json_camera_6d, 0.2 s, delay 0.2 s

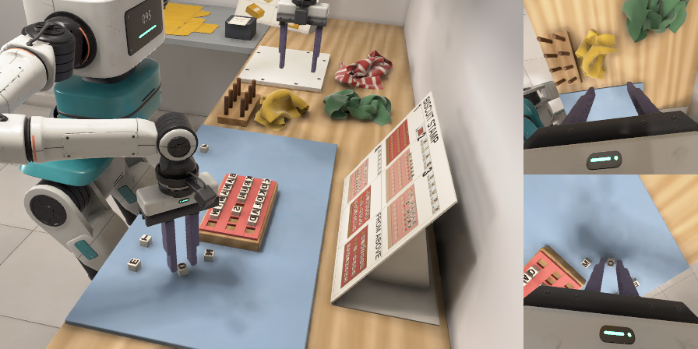R -147 158 878, -5 84 55, -86 24 -45, 27. L 99 -301 1310, -5 83 55, 98 16 -15, 77. Base. Camera 664, 5 -84 -55
{"right": {"position": [-0.147, 0.158, 0.878], "rotation": [0.503, 0.494, -0.710, -0.863, 0.238, -0.446], "gripper": 0.027}, "left": {"position": [0.099, -0.301, 1.310], "rotation": [0.207, -0.529, 0.823, 0.977, 0.157, -0.146], "gripper": 0.077}, "base": [0.000, 0.000, 0.000]}

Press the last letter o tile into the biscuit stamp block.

{"right": {"position": [-0.148, 0.168, 0.884], "rotation": [0.502, 0.493, -0.710, -0.863, 0.239, -0.445], "gripper": 0.027}, "left": {"position": [0.099, -0.301, 1.310], "rotation": [0.208, -0.529, 0.823, 0.977, 0.156, -0.146], "gripper": 0.077}, "base": [0.000, 0.000, 0.000]}
